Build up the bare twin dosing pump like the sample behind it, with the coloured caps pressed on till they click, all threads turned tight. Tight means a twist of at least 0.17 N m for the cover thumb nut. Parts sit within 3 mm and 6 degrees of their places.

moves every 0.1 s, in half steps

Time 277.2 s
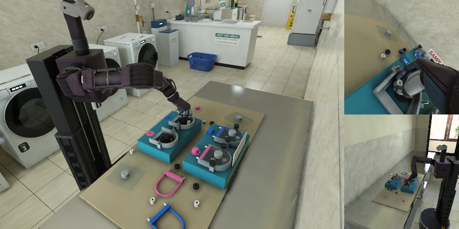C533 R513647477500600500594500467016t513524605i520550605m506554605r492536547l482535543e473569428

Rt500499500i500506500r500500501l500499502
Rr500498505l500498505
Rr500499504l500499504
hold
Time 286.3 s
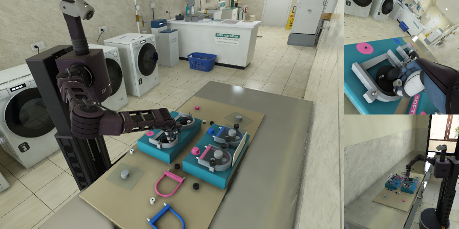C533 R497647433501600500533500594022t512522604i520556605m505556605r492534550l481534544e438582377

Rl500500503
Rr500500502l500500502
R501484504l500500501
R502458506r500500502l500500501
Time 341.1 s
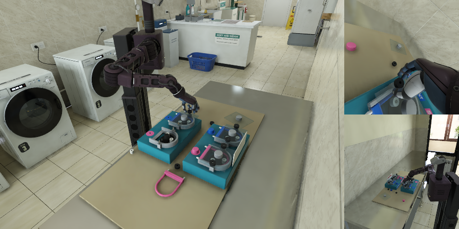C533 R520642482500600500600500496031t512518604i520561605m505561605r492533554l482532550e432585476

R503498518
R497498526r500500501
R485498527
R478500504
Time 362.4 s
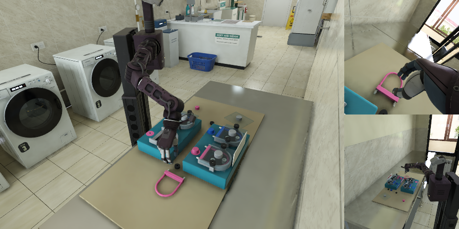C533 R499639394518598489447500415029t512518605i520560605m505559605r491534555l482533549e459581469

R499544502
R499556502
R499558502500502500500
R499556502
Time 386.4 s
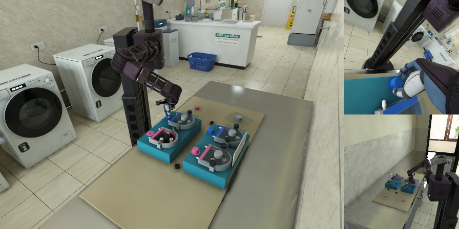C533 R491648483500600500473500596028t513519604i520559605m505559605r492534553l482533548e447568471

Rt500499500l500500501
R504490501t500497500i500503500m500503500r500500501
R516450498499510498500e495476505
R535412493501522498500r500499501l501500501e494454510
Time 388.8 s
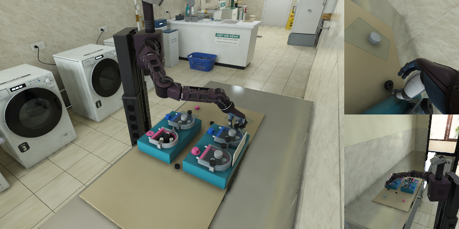C533 R578655460503598480599500514034t512516604i520563605m505563605r492533555l482533550e489603477

R499500502
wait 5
R497498503
hold
R499498502
hold
hold
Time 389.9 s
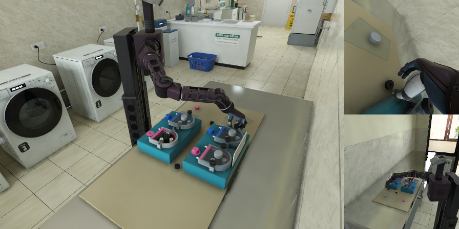C533 R578655460503598479599500514034t512516604i520563605m505563605r492533555l482533550e489603477

R498514501
R498528501
R498538501500502500500
R498536501t500505500i500495500m500496500
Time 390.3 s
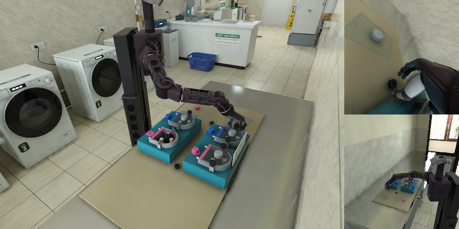C533 R578659460503598480599500514034t512516604i520563605m505563605r492533555l482533550e490605478

R499528502
R499518502t500505500i500495500m500496500
Rt500504500i500495500m500496500
Rt500504500i500495500m500496500
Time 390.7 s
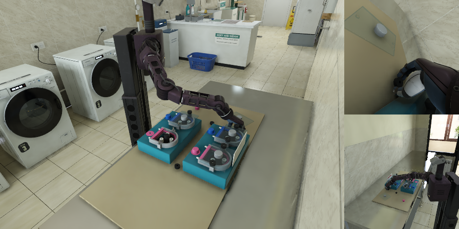C533 R577665460502598480599500513025t513521604i520557605m505559605r492533555l482533550e490607479

R499498502t500504500i500495500m500496500
Rt500499500i499500500m500496500
Rm500496501
Rm500496500
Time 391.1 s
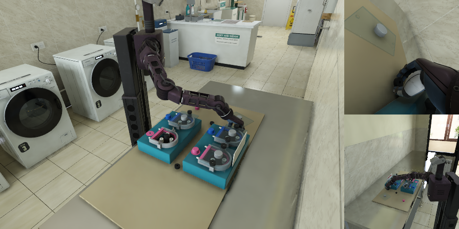C533 R577665460503598480599500513021t512521605i520555606m505554605r492533555l482533550e490607479

Rt501505499i500497499m500500499
Rt501511498i500495499m500499499r500501498l500500498
Rt500510498r500500497
Rt500509498i500495499m500497499l500500498
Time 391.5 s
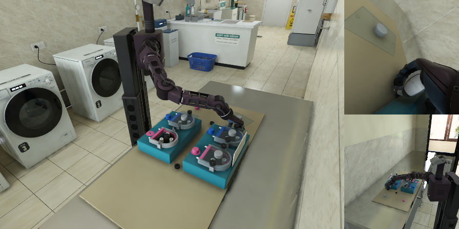C533 R577665460502598480599500513018t512523604i520555605m505554605r492534554l482533549e490607479

Rt501509498i499494498m500496498r500500498l500500498
R499470502t501510498i499493498m500495498r500500498
R497420503500498500500r500500498l501500498
R484380502500488500500r500500498
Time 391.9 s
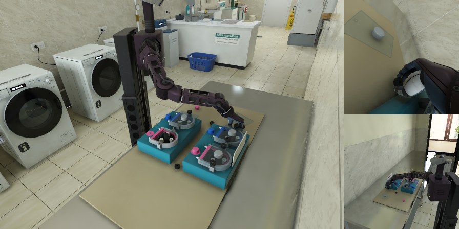C533 R577658460503598480599500513017t512523605i520554605m505553605r492534551l482533547e489604477

R461370500500474500500t502512497r500500498l500500498
R429394498500462500500t502513496i499493498m500495498r500500498
R396428497500458500500t502515496i499492498r499501498l500500498
R373458497500458500500i499491498m500494498l500501499
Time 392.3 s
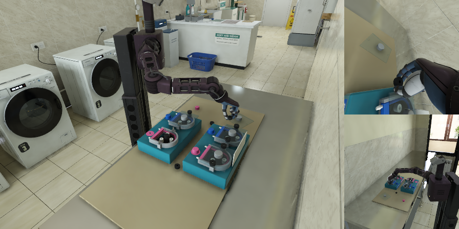C533 R568638460507598480595500531017t512524604i520554605m505553605r492534549l482533545e475593471

R363476498502458499500l500501499
R361486498502458499500r500501499
R360488496501458502500i498491497l500501499e413392509
R362490496501458502500e422416517
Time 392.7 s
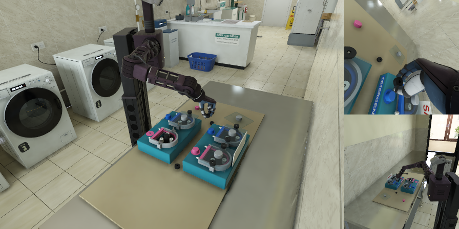C533 R537634459513598483580500560017t512524605i520554606m506553605r492535548l482534543e454571470

R364490495501460502500
R370494496502462499500
R385498496502466499500t502515495r500501499
R415508498501472502500
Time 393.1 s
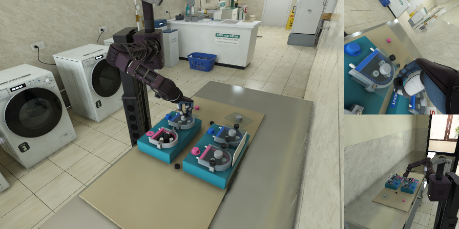C533 R512632458517598487561499579017t512524605i520554605m506552605r492535547l482535543e440561474

R448522498501480502500
R475528499501488502500
R494522500
R501514502
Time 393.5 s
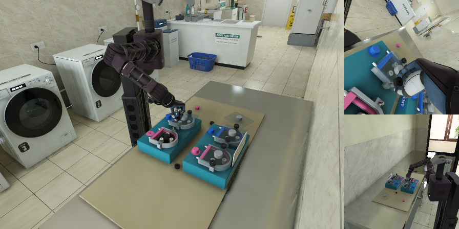C533 R504637458518598489554500584017t512524604i520554606m506553605r492536547l482535543e439562475

R501506504
hold
R501500502
hold
hold
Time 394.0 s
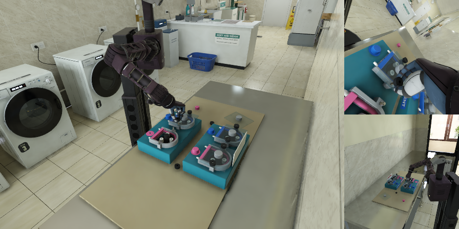C533 R504638458518598489554500584017t512524604i520554606m506553605r492536547l482535543e439563474

hold
hold
hold
R503500503
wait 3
R502502501
R504504501
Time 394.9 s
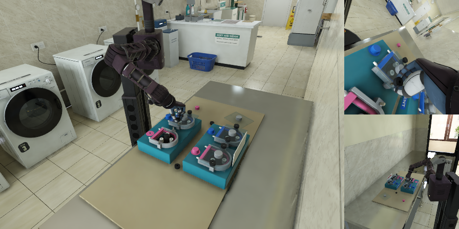C533 R505638458518598489554500584017t512524604i520554606m506553605r492536547l482535543e439563474

R504506501
R502506501
R501508502
R501510502
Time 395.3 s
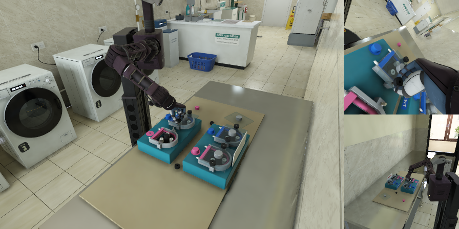C533 R505640458518598489554500584017t512524604i520554606m506553605r492536547l482535543e440564474

hold
hold
hold
R501502504
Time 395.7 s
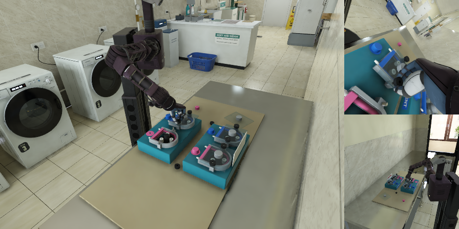C533 R505640458518598489554500584017t513524604i520554606m506553605r492536547l482535543e440564474

R501506502
R502506501
R502504501500506500500
R501502504498538501500e475498509
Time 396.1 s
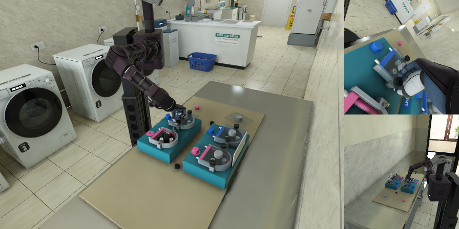C533 R505642458517598488557500582017t513524604i520554605m506552605r492536547l482535543e440564474

R501500504498574501500e451492519
R503500503500594500500
R503500503499596498500e479456520
R502500501500582500500t503515496i499491497
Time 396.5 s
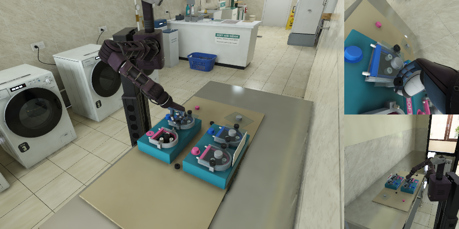C533 R505642458507598480594500534017t512524604i520554605m506553605r492536547l482535543e433559478

R502500501499564498500
R502500501500554500500
R503498503500546500500t502510497i499493498m499496498e576434504
R503500503500528500500t500503499i499498499m500499499
